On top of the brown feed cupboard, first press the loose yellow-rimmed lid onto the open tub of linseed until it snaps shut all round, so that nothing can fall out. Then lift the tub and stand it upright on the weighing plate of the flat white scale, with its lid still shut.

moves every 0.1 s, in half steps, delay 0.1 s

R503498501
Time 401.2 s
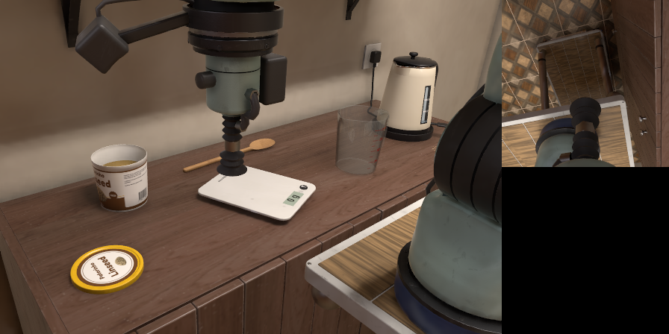C526 R496538331500600500438500578040e573440355

R496506508
R487518517
R474532533
R462546548
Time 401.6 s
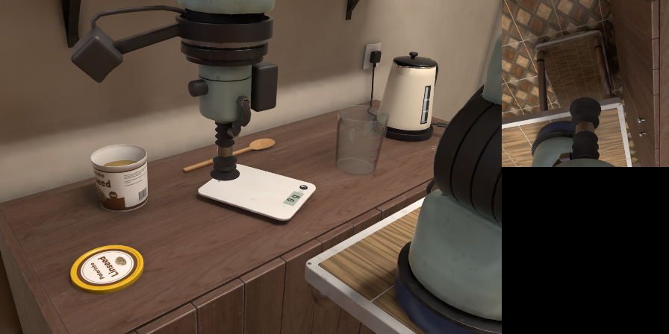C526 R493541334500600500438500578040e571440354

R457556558
R454562561
R452562562
R451560563
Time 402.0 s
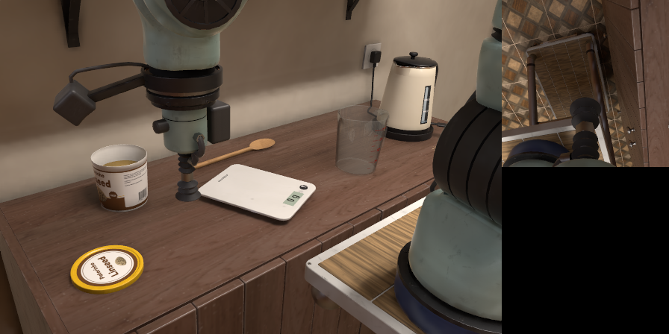C526 R483554347501600500438501578040e555440348

R450560561
R452562562
R452562562
R451562563
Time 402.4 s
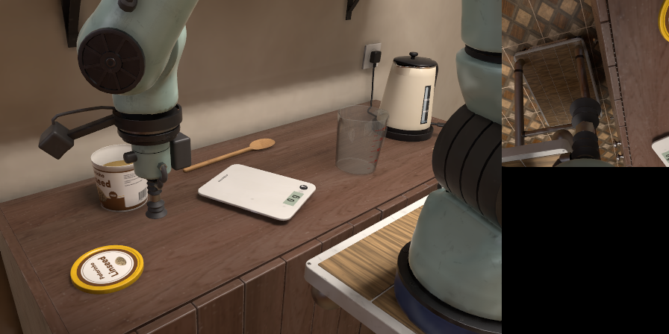C526 R472568360501600500438500578040e533446344

R452560560
R452560560
R452562562
R452562562
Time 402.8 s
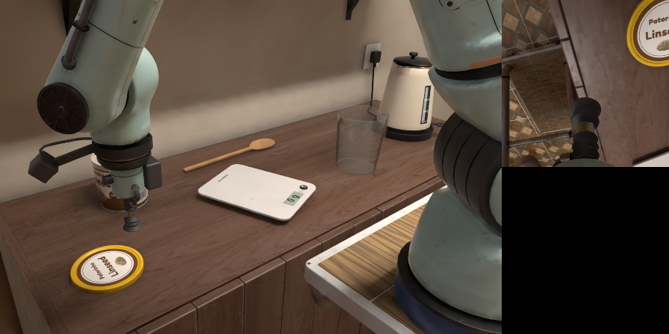C526 R461582374501600500438501578040e512455348

R452562560
R454562560
R457560556
R460558553
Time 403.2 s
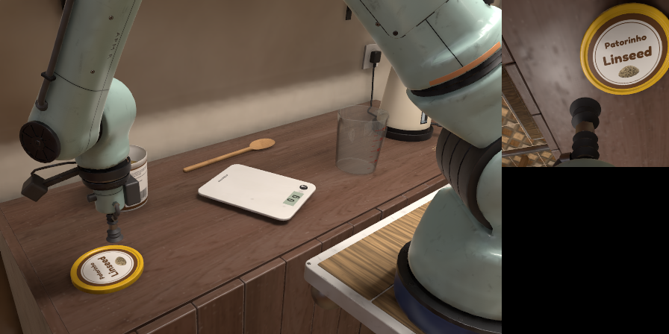C526 R450597388501600500438501578040e496468357

R467550544
R477536530
R489518517
R498504505
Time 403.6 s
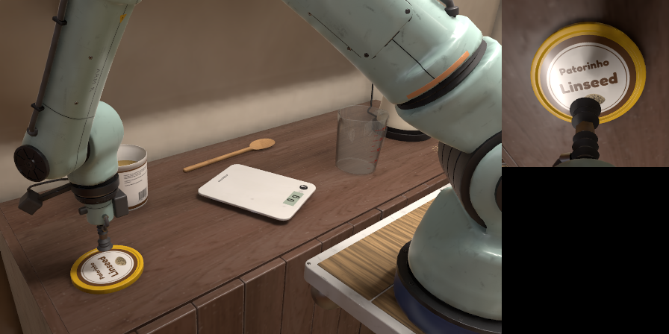C526 R443607396501600500438501578040e486479365

hold
R502496499
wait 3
R506494498
hold
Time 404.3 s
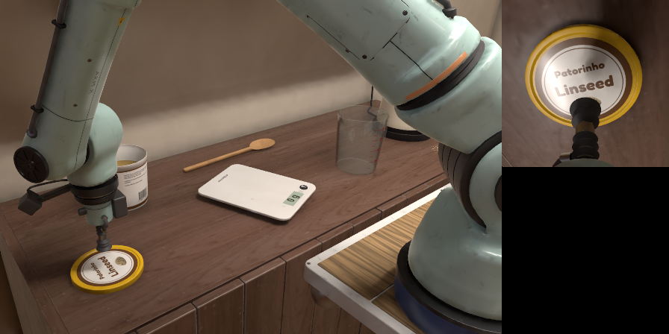C526 R442607397500600500438500578040e486480365

hold
hold
R504514499500500500460
R504532499
R502538499
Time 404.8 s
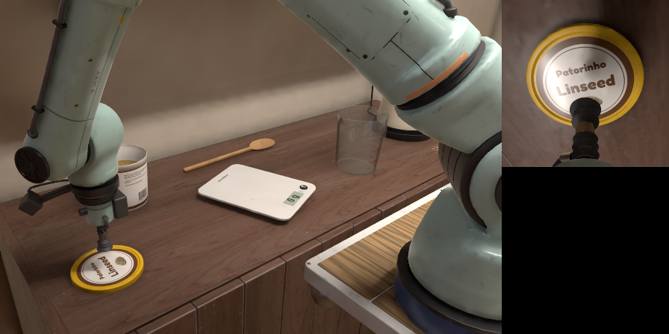C526 R443608396500600500438500578040e485481365

R502532499
R504522499
R502512499
R502504499
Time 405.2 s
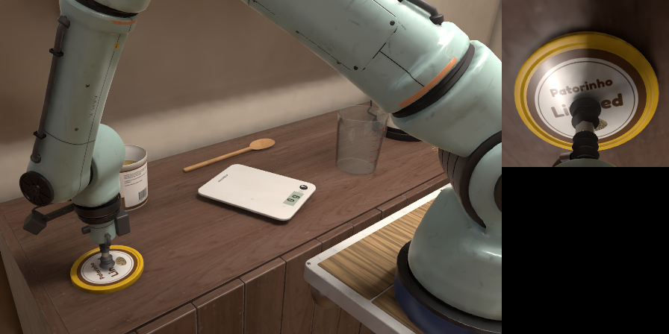C526 R443616396501600500438500578000e482486366

hold
hold
R503478501
R502452506
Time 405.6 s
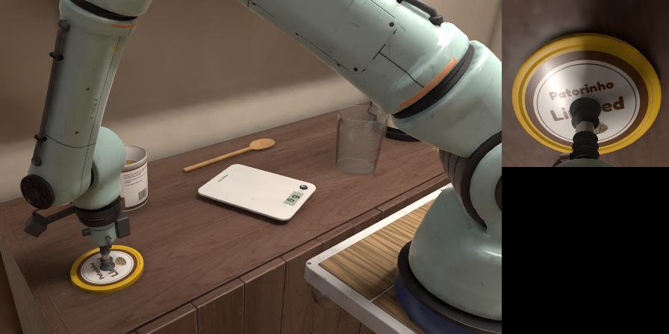C526 R443616396500600500438500578000e481487366

R499426515
R500410523
R498402530
R495406540
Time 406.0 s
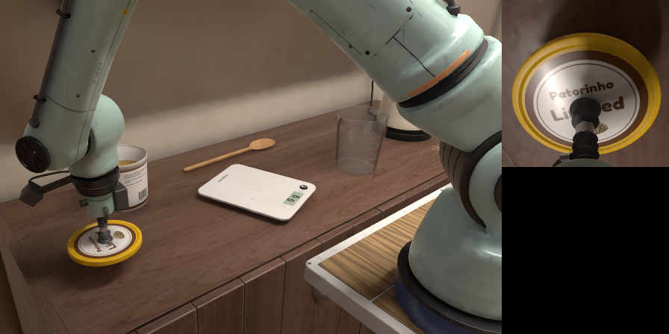C526 R443602399500600500438500578000e488477366

R494422560503500501500
R492440577504500501500
R489464591506500500500
R488484600507500502500
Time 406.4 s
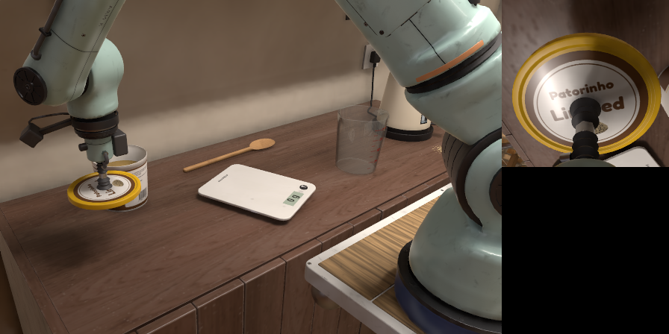C526 R441585412500600502438499578000e496470371

R488498602507500502500
R490504602507500502500
R490506595507500502500
R490504589507500502500
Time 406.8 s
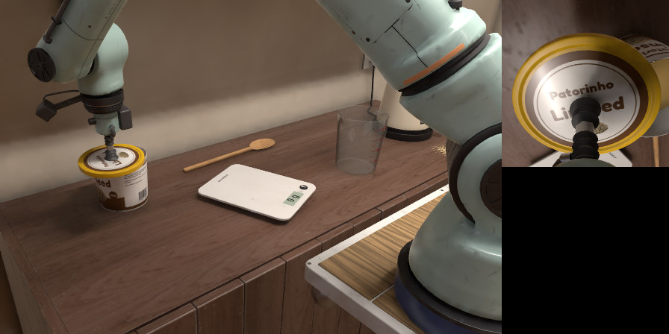C526 R438584434499600507438495578000e494476381

R493502569
R496500548504500501500
R500500523
hold
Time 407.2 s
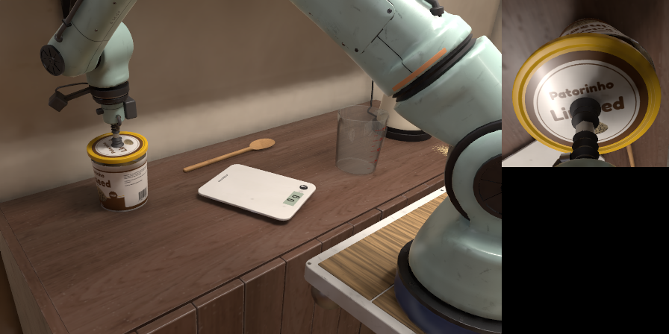C526 R436585450499599510438491578000e492483389

R502498499
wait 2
R502498499
hold
R500500500
hold
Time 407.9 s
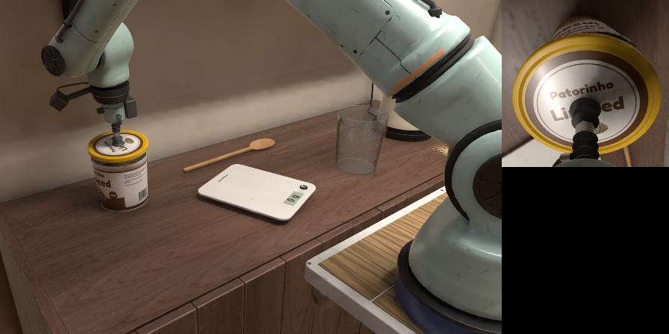C526 R436585451499599511438491578000e492483390

R502498499
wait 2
R501506504498500501500
R502516506
R501518504
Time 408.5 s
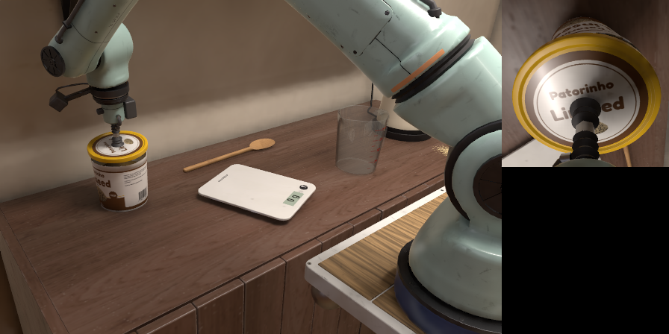C526 R436585451499599510438491578000e491484390

R499514503
R500506506
R502500510
R501502508494500500500
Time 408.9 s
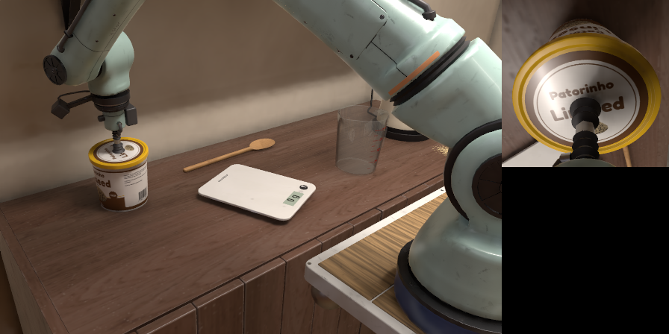C526 R436589452499599510438491578000e490486391

R500504506489500500500
R502506506487500498500
R503506503487500498500
R501512504
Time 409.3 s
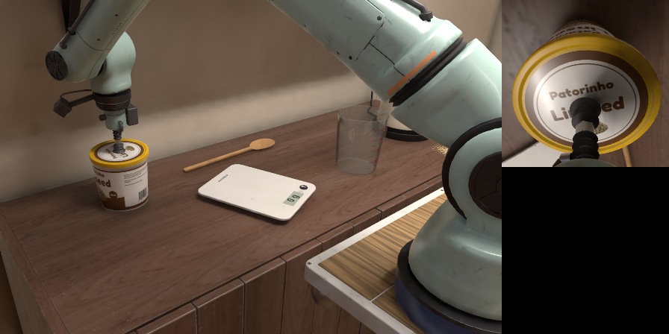C526 R436590453500600503438497578000e491488396

R501518502
R502526499
R502538499
R502540499
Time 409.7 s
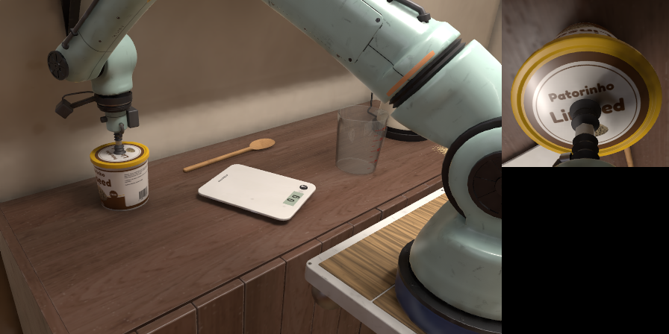C526 R436592454499600500438499578000e491490398

R502540499
R502542499497500499500
hold
R502530499
